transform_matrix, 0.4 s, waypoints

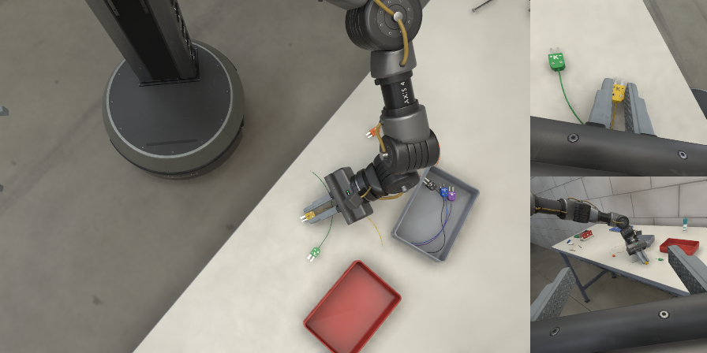R 450 -85 1195, 5 100 -7, 100 -5 0, 110. L 557 418 867, 28 -77 -57, -94 -34 1, 15. Camera 665 311 1855, -20 1 -98, 9 100 -1
right matrix: 0.004 0.999 0.047 0.450 0.070 -0.047 0.996 -0.085 0.998 -0.001 -0.070 1.195; gripper: 0.110
left matrix: 0.205 -0.939 0.277 0.557 -0.537 -0.344 -0.770 0.418 0.818 0.009 -0.575 0.867; gripper: 0.015

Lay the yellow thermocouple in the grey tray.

left matrix: 0.229 -0.922 0.311 0.560 -0.530 -0.386 -0.755 0.428 0.817 0.008 -0.577 0.951; gripper: 0.000
